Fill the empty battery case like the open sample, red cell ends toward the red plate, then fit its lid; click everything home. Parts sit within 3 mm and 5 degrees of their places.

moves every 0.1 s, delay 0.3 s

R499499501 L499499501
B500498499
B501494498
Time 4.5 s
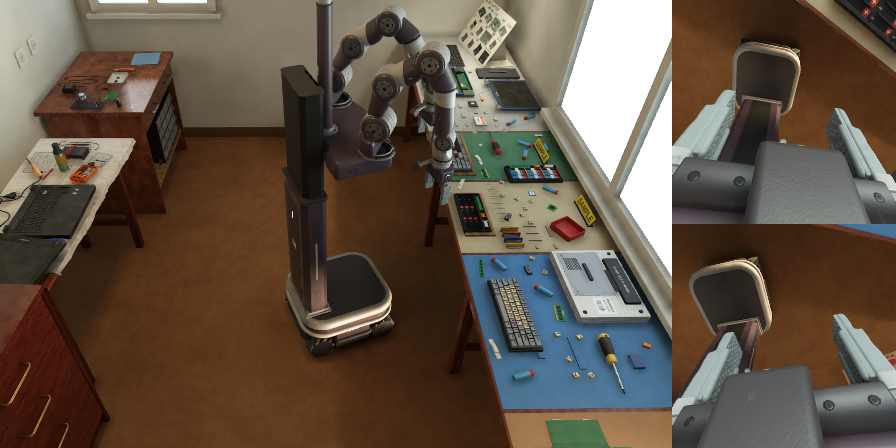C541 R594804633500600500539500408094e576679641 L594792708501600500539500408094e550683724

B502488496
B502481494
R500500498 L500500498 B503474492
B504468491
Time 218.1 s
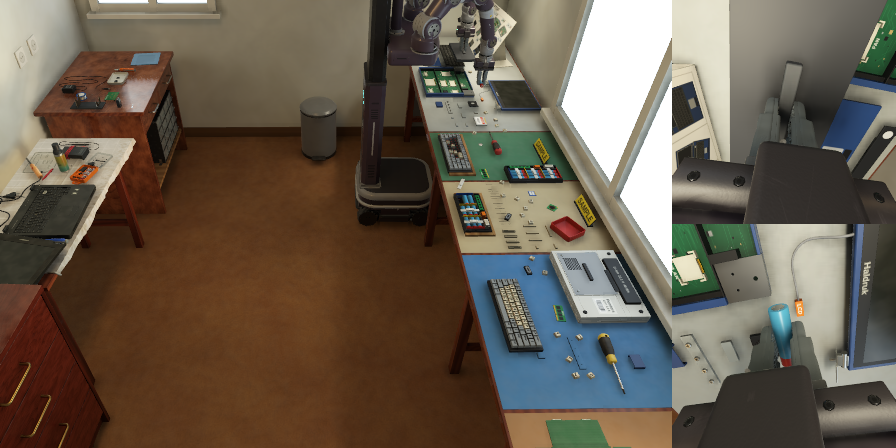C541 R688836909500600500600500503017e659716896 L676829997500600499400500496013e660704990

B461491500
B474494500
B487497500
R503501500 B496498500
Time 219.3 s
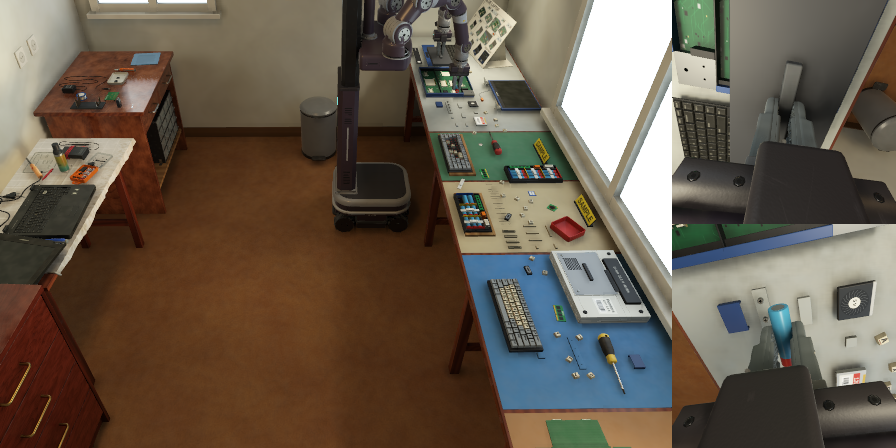C541 R656837894500600500600500503017e628717881 L645829982500600499400500496013e628704975

B495451500
B494446500
B494442500
B493439500
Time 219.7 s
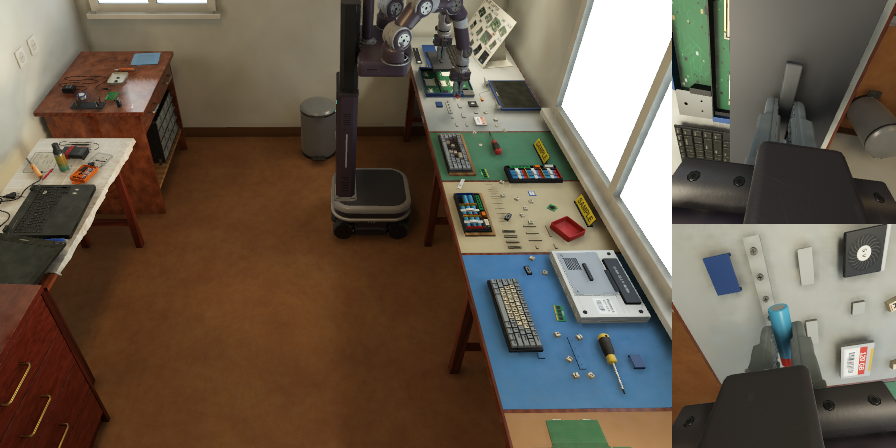C541 R655837878500600500600500503017e626717865 L644829966500600499400500496013e627704959

L499499499 B493436500
B493433500
B493430500
B492428500
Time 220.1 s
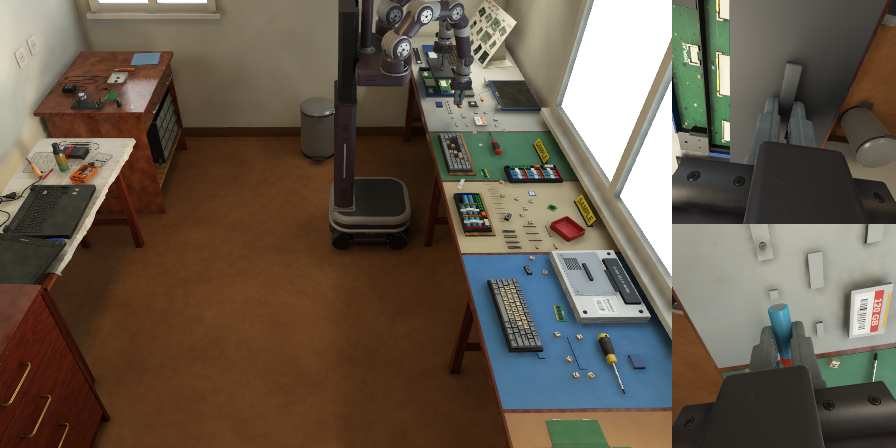C541 R653837854500600500600500503017e624717841 L642829942500600499400500496013e625704935

B492427500
B492425500
B492424500
B492424500
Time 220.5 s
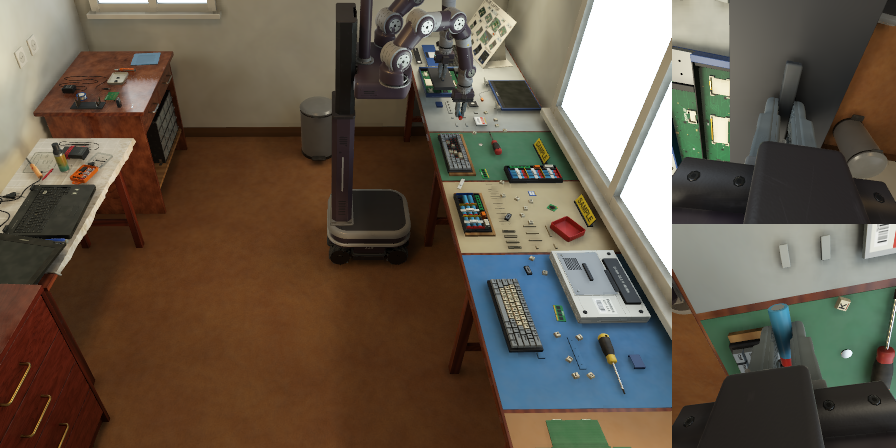C541 R650837824500600500600500503017e622717812 L639829913500600499400500496013e622704905

B492425500
B492425500
B492425500
B492427500
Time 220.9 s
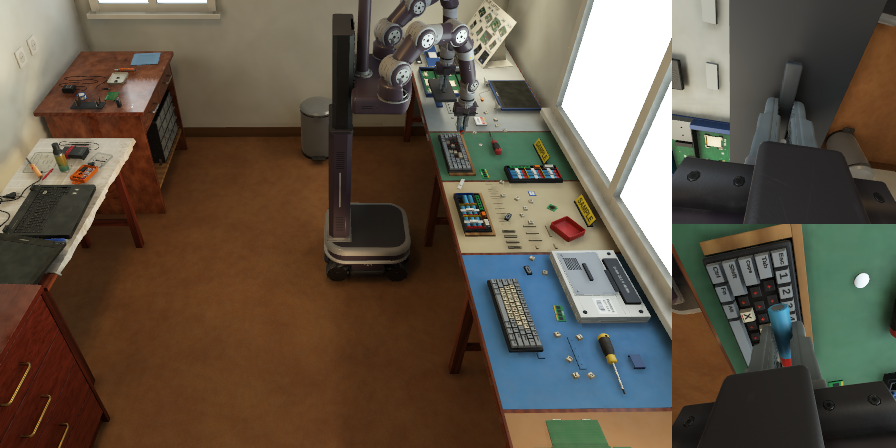C541 R647837792500600500600500503017e619717780 L636829881500600499400500496013e620704873

B493429500
B493432500
B493434500
B493438500
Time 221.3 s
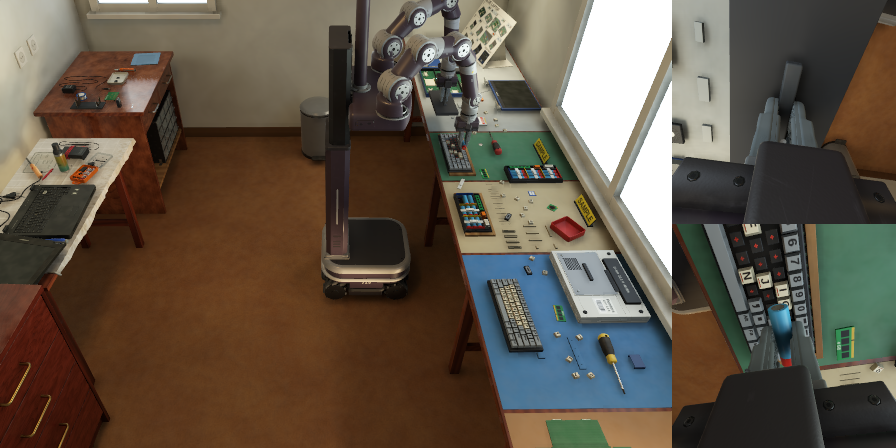C541 R645837761500600500600500503017e616717748 L633829849500600499400500496013e617704842

B494441500
B494445500
B494449500
B495453500
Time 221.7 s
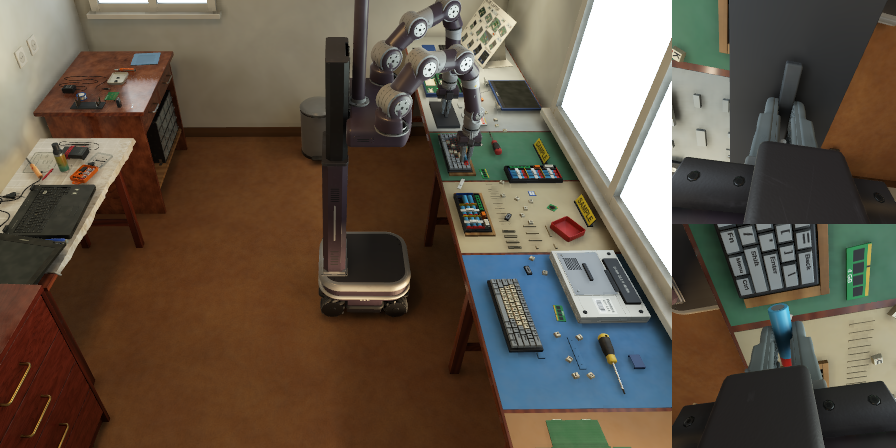C541 R642837732500600500600500503017e614717720 L631829821500600500400500496013e614704814

B496458500
B496463500
B496468500
B497474500
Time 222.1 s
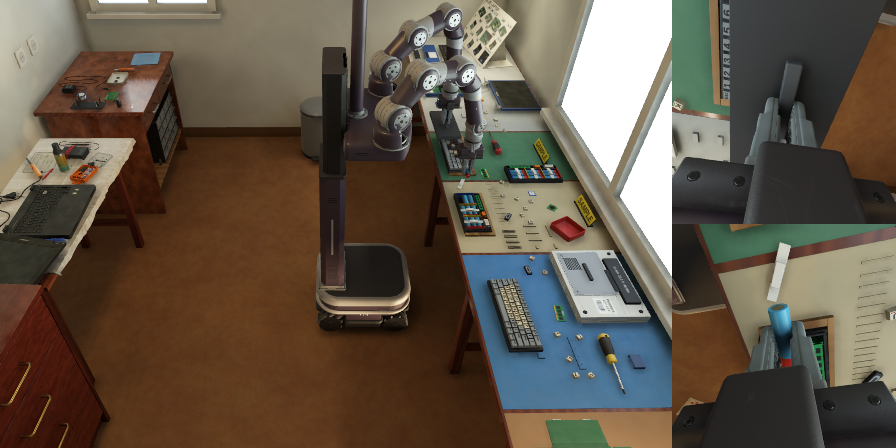C541 R640837710500600500600500503017e612717698 L629829799500600500400500496013e612704792

B498480500
B499485500
B499491500
hold
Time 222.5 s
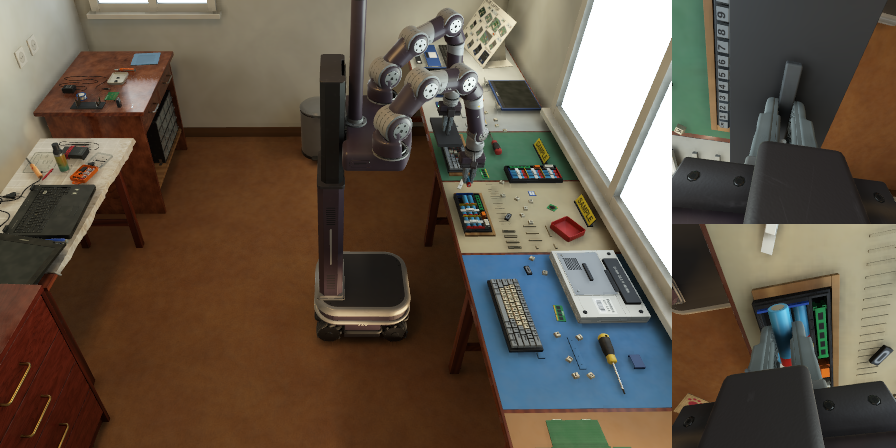C541 R639837696500600500600500503017e610717684 L628829785500600500400500496013e611704778

hold
R498499500 L500499501
R494501497 L506499499
R490505492 L515499497
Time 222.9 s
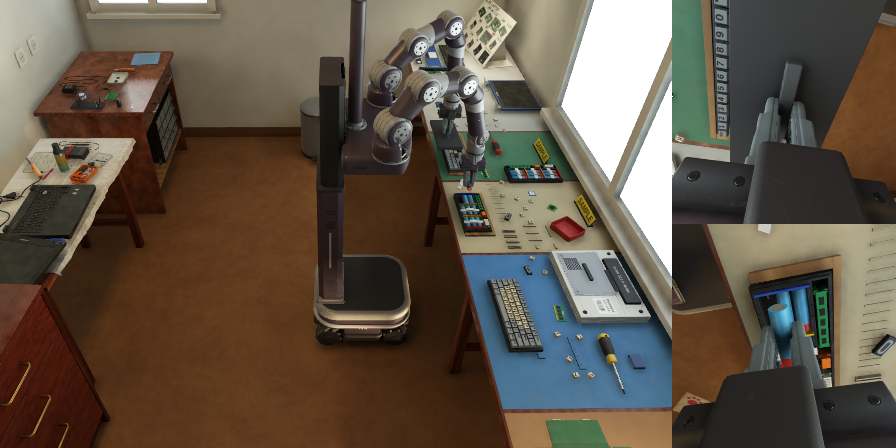C541 R639837692500600500600500503017e610717680 L627829780500600500400500496013e611704773

R488516491 L529499495
R488527492500499500500 L540501494
R492526495 L546503495
R497518497 L545506495
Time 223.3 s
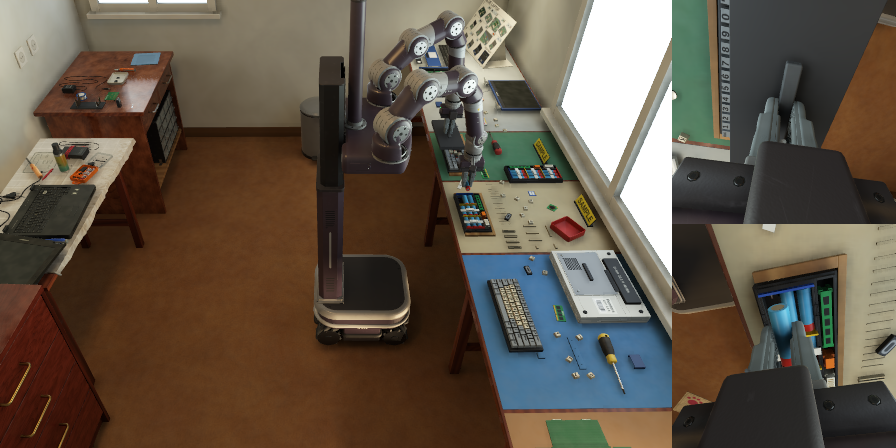C541 R637838691500600500600500503017e610717679 L630829781500600499400500496013e612705773

R499508499 L532507496
L518507497
L507504499
R498499499 L501501499
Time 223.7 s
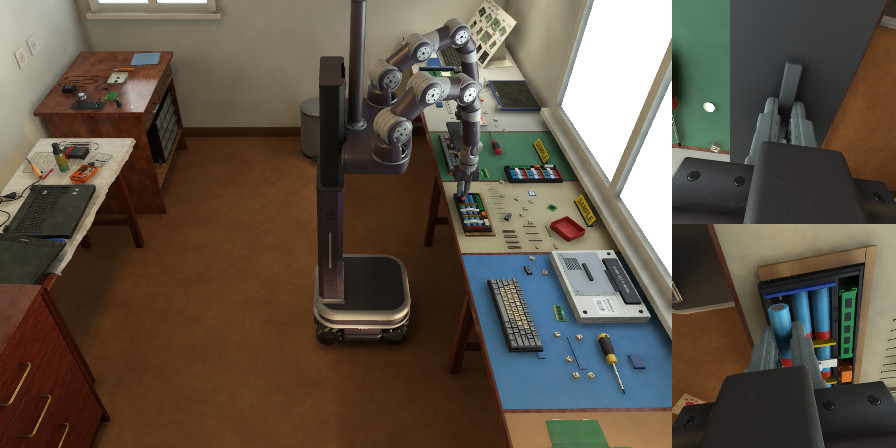C541 R634848689500600500600500504017e612725680 L649831779499600499400499496013e618712768

hold
hold
hold
R500501499
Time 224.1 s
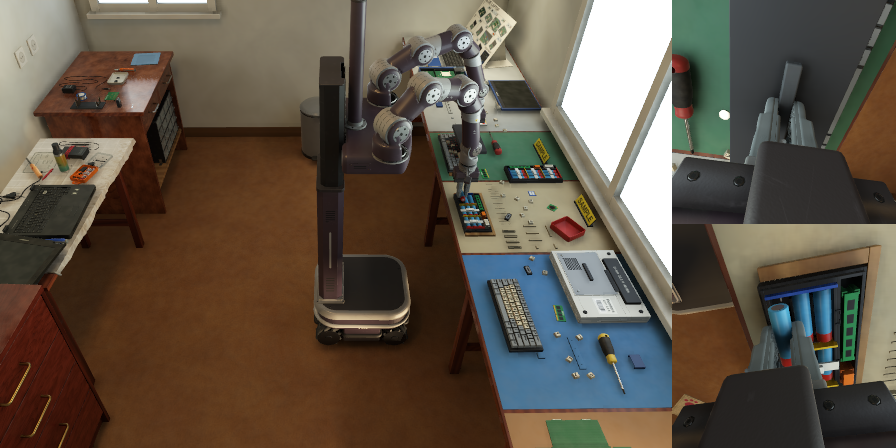C541 R634848689500600500600500504017e612725680 L654833778500600499400500496013e620716768

R500503499
R499505499
R499505499
R499505499
R500505499
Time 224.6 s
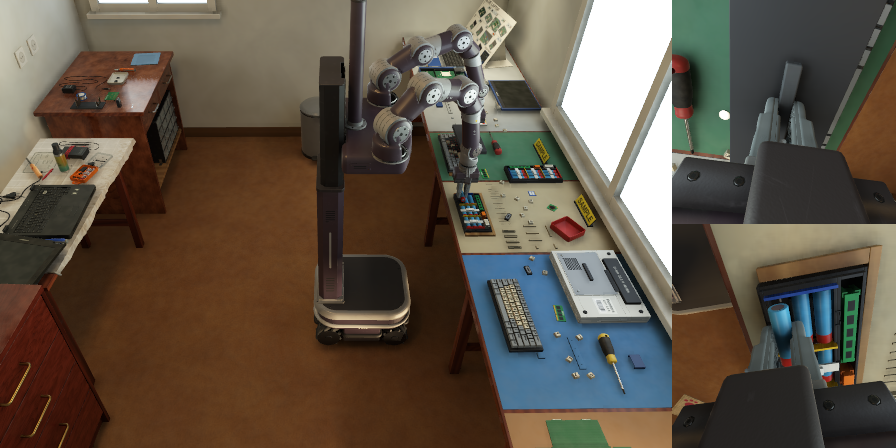C541 R634849689500600500600500504017e612726680 L654833778500600499400500496013e620716768

R499505499500500500510
R499503499500500500507
R499501500
hold
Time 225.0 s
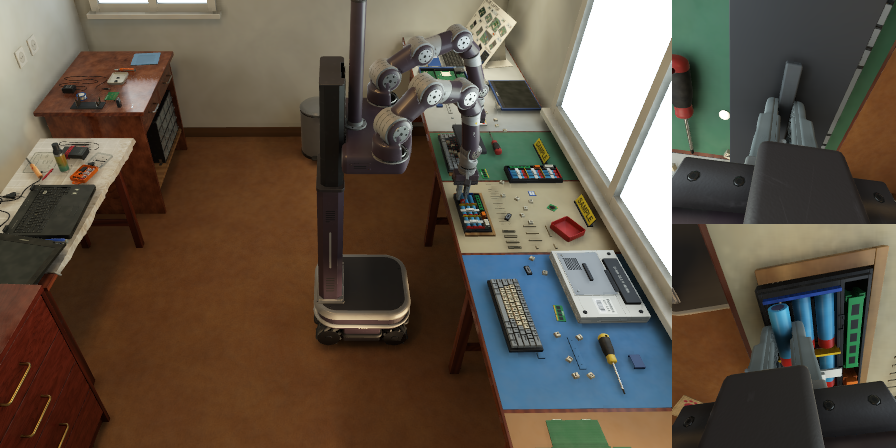C541 R634852689500600500600500504017e613729680 L654833778500600499400500496013e620716768

hold
hold
R499492499
R499483501500501500500
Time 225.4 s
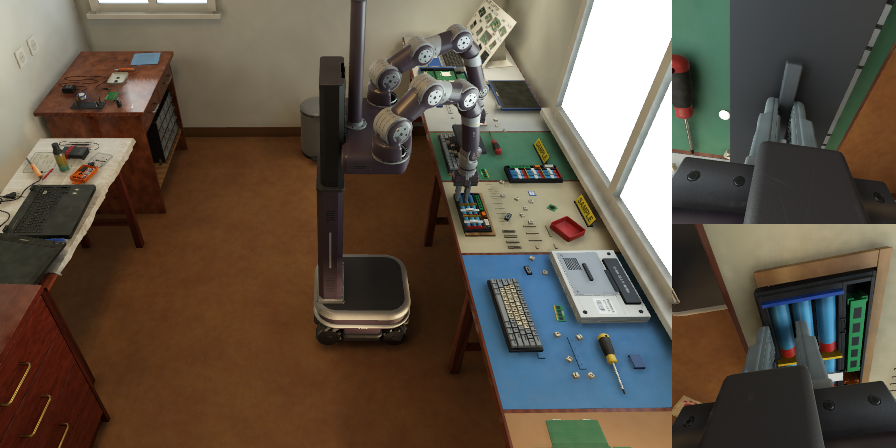C541 R634853689500600500600500504024e613730681 L654833778500600499400500496013e620716768

R502473513500506500500
R505469527500512500500
R507477542500517500500
R510489552501521500500
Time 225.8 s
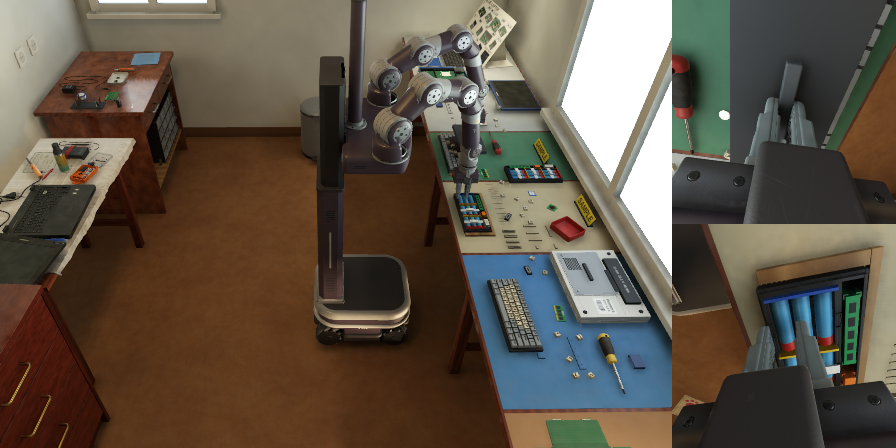C541 R634849690500600500600500503024e612727681 L654833778500600499400500496013e620716768

R510499555501522501500
R509504551501521501500
R506508535501515500500
R503510519501509500500
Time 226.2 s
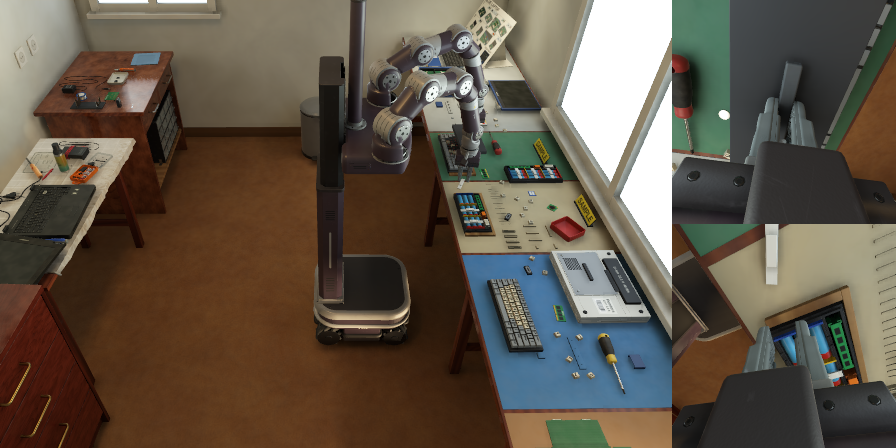C541 R638841709500600500597500477024e608722688 L653833778500600499400500496013e620716768

R501507507
hold
R499500500
hold
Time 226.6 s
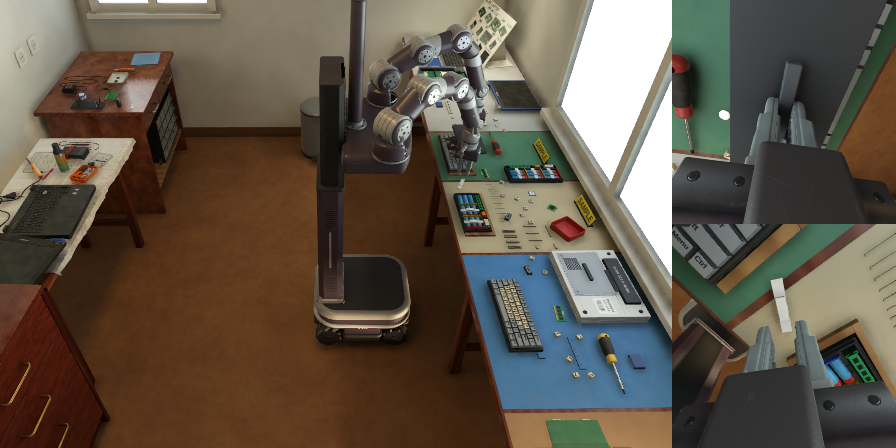C541 R641844722499600499591500458024e607730696 L654833778500600499400500496013e620716768

hold
R499505500
R499512500500500499500
R499519500
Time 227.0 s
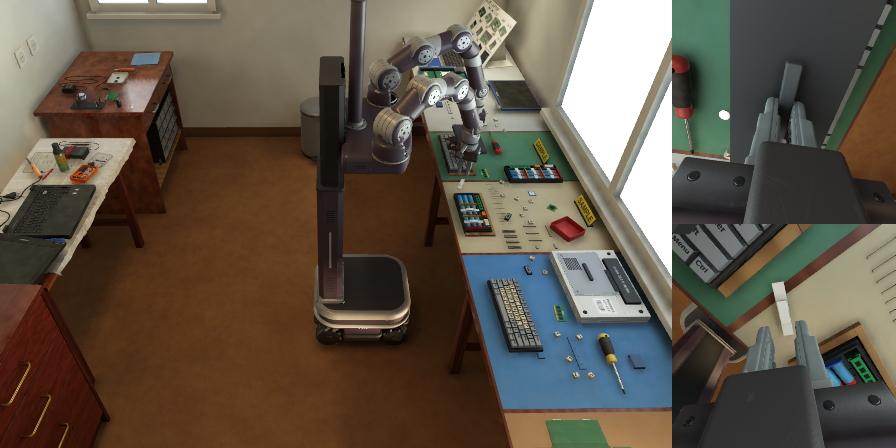C541 R641845722500600500591500458024e607731697 L654833778500600499400500496013e620716768

R500522500
R499520499
R499514499
R499507499
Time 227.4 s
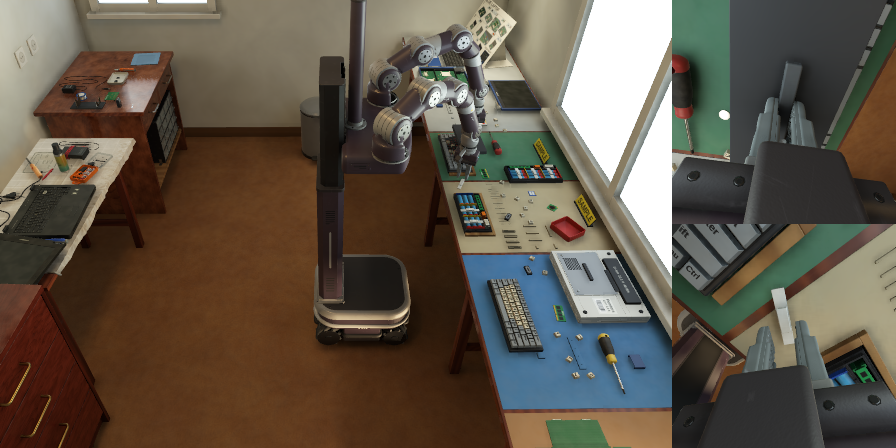C541 R641851723500600500591500458024e608736698 L654833778500600499400500496013e620716768

hold
hold
hold
R500502500500499500500
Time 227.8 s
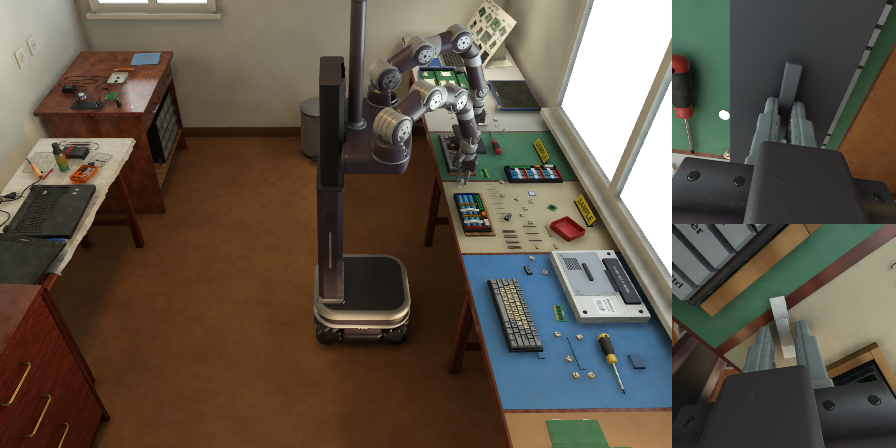C541 R641856723500600500591500458024e608742698 L654833778500600499400500496013e620716768

R500505500
R500504500
R499501500500500500476
hold
R499500499
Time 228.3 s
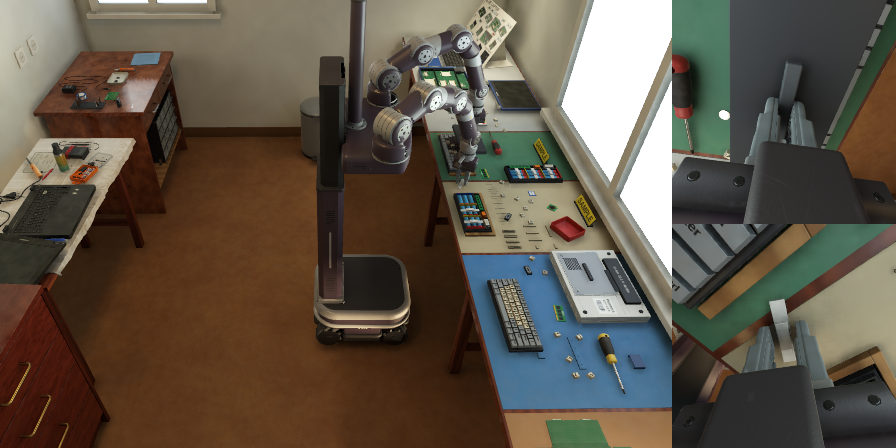C541 R641858723500600500591500459024e608744698 L654833778500600499400500496013e620716768

hold
R499498499
R499491499
R500481498501501500500 L499498498
R499466494500505500500 L499498491
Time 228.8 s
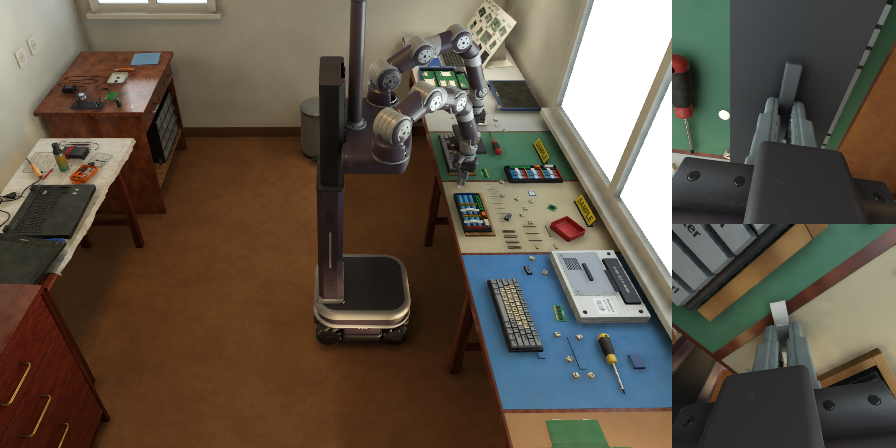C541 R641858723500600500591500459011e608744698 L653833778500600499400500496013e620716768

R498456487500511500500 L499498480
R498462472500525500500 L500498463
R498477457500539501500 L500498450
R498490450499546501500 L500499443
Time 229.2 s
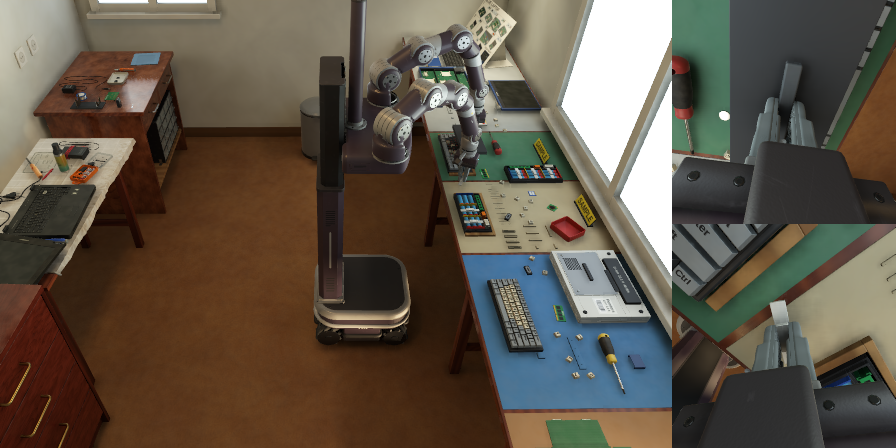C541 R641851722500600500590500456011e608736697 L654833777500600499400500496013e620715767

R497499449499547501500 L500499444500499500500
R497509452499545500500 L500499457
R497517457500540500500 L499499472
R498520472500526500500 L499499486
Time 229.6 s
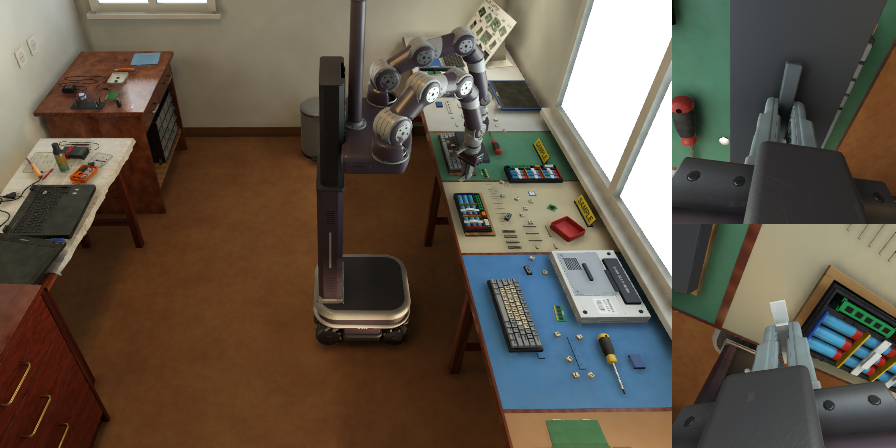C541 R640840707500600501559500419011e609723688 L654833758500600500400500496013e622714754

R498518486499513500500
R499510496
R499503499
hold
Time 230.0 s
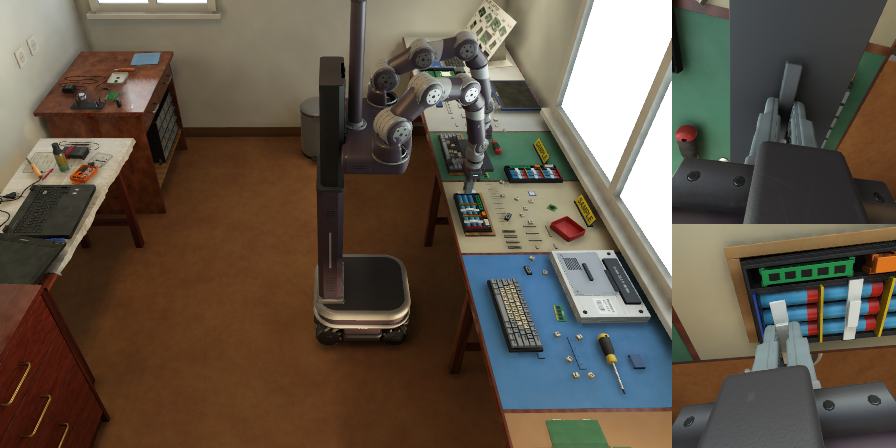C541 R639846690500600501509501400011e613725679 L654833745500600500400500495013e623714745

hold
R500504499
R501508499501501500500
R500509499
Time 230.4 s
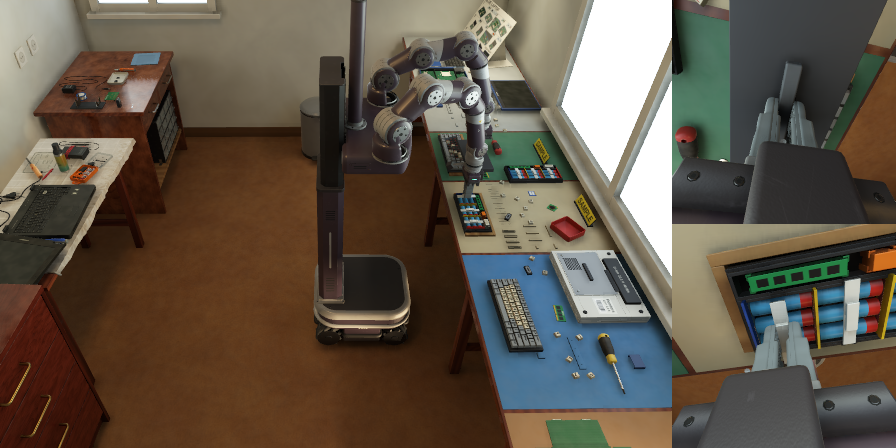C541 R639849689500600500505500400011e614727679 L654833745500600500400500495013e623714745

R499508500
R499507500
R499507499
R499509499
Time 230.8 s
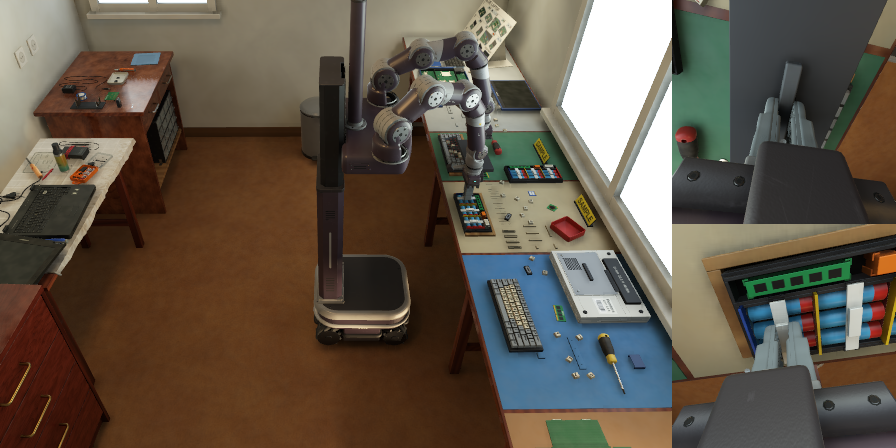C541 R639852689500600500504500400011e615730679 L654833745500600500400500495013e623714745

R499511499
R499512499
R499511499
R499507499
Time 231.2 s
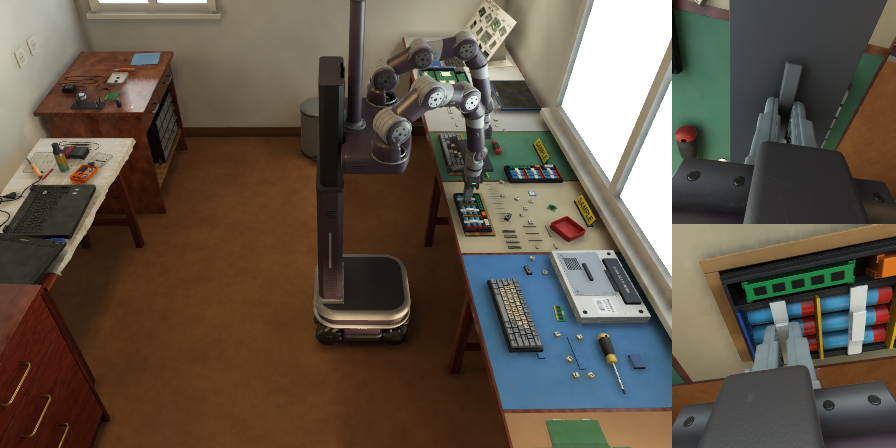C541 R640853689500600500504500400011e615731679 L654833745500600500400500495013e623714745

R499503499
R499501499
R499500499500500499510
R499499499500500499509
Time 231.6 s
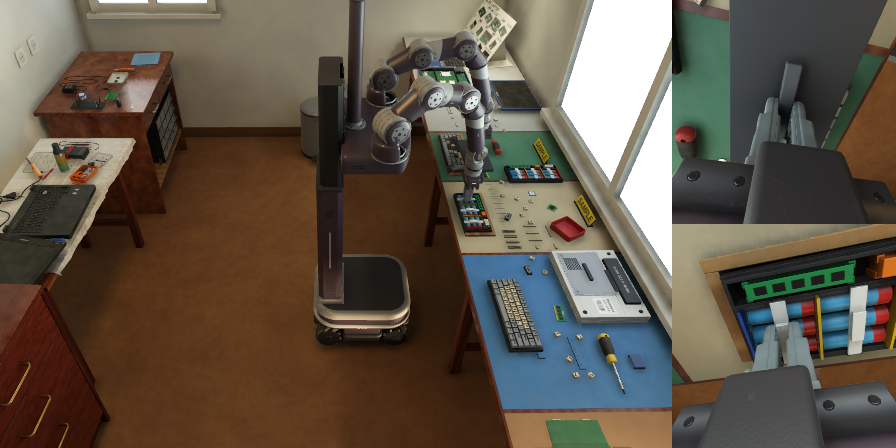C541 R640853689500600500504500400011e615731679 L654833745500600500400500495013e623714745

hold
hold
hold
hold
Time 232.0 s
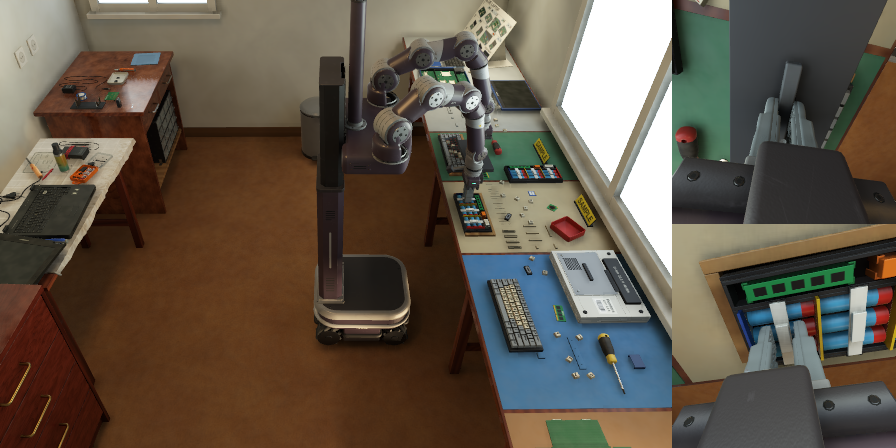C541 R640853689500600500504500400020e615731679 L654833745500600500400500495013e623714745

R499492500
R499482498 L499499498
R499471487 L499499490
R499465474 L499499479
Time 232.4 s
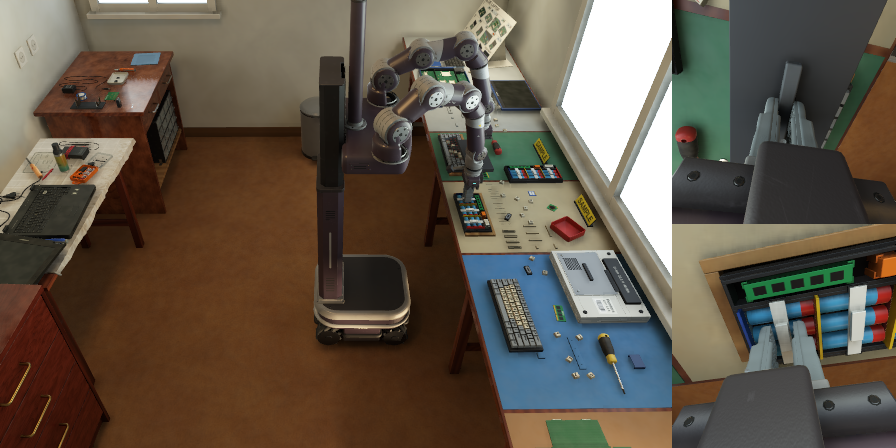C541 R640853689500600500504500400020e615731679 L654833745500600500400500495013e623714745

R500472459 L500499462
R501483446 L500499447
R501493440 L500499437
R501498439 L501499435500501500500
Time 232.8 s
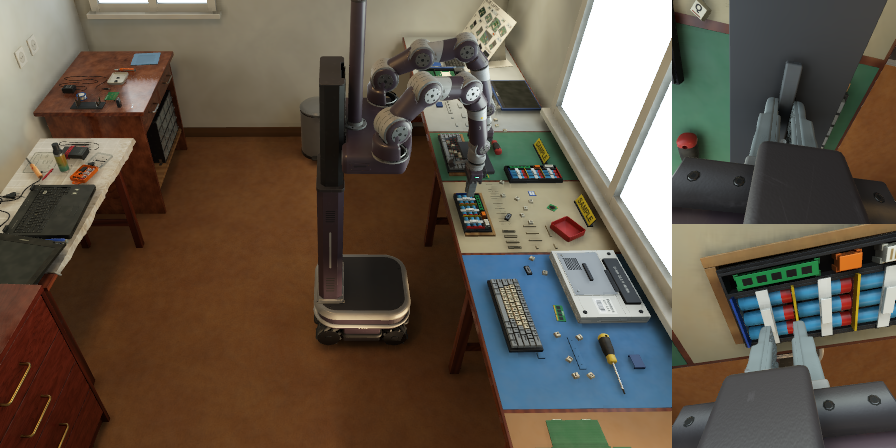C541 R640841682501600501504501400020e613720675 L654833739500600500400500495013e623714742

R500500439 L500499435
R501500440 L500499435
R501499440 L500500435499500499500
R501499440 L501504436
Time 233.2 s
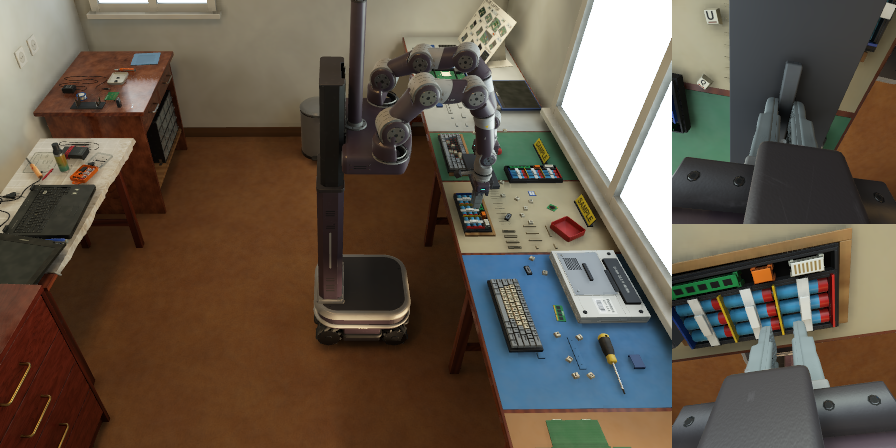C541 R640838658500600501504501400020e615715658 L655833713500600501400500496013e621716725

R501500443 L501511439
R500500448 L500518446
R500500460 L500520464
R500499474498500500500 L500518483
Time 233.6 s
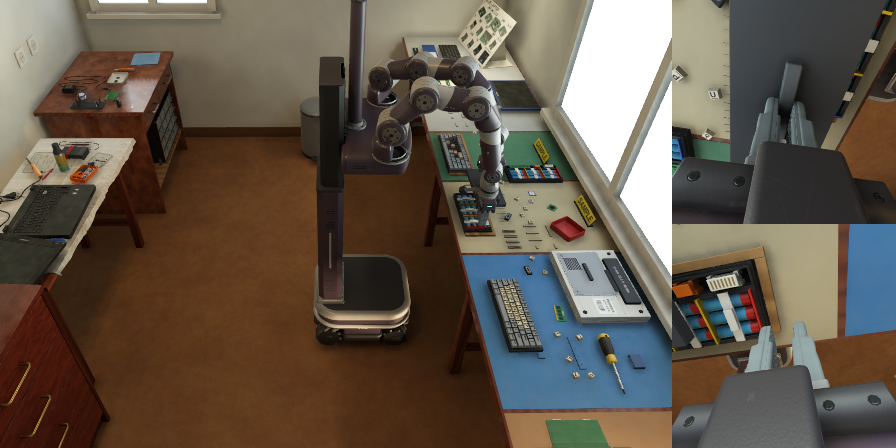C541 R641838633500600502504502400020e615715640 L655835686500600501400500496013e617722709

R500499489 L500511495
R499499497
hold
L499499501
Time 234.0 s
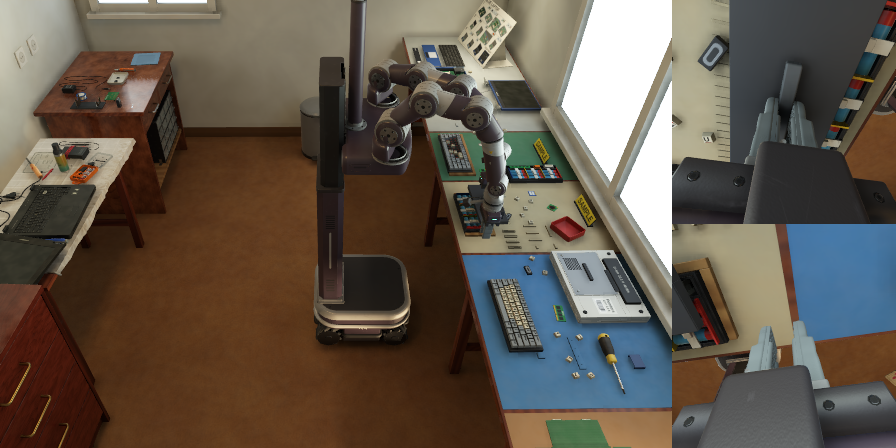C541 R641838617500600501504501400020e614717629 L655843673500600501400500496013e615734700

hold
hold
R499499502 L499499502
R499498503
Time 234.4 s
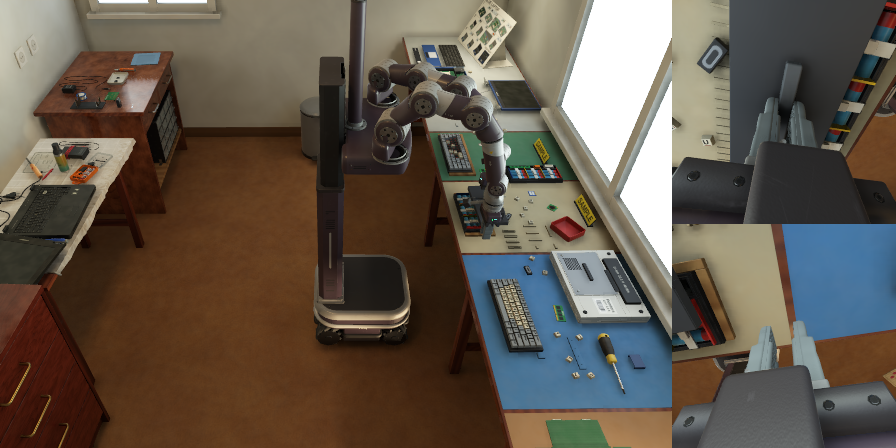C541 R641838617500600500504500400020e614717628 L655843673500600500400500496013e615735700

L499499502
hold
hold
hold
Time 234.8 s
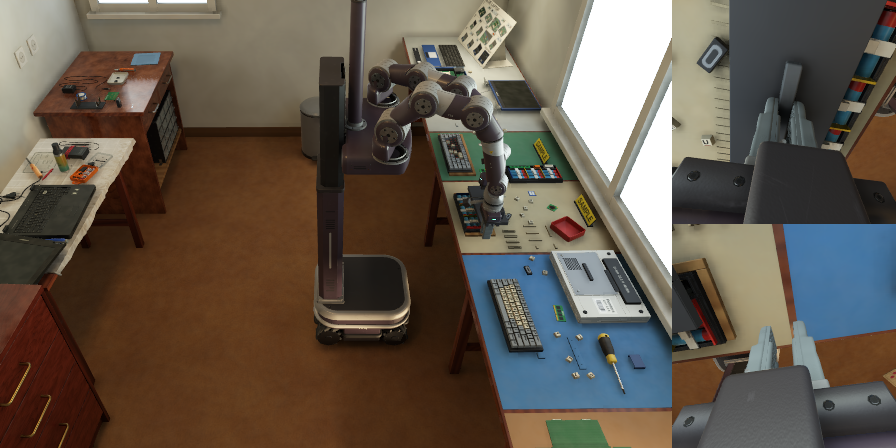C541 R641838618500600500504500400020e614717629 L655843673500600500400500496013e616735700

L494499501
L488500501
R499499501 L483500501
L480500500
L478501500
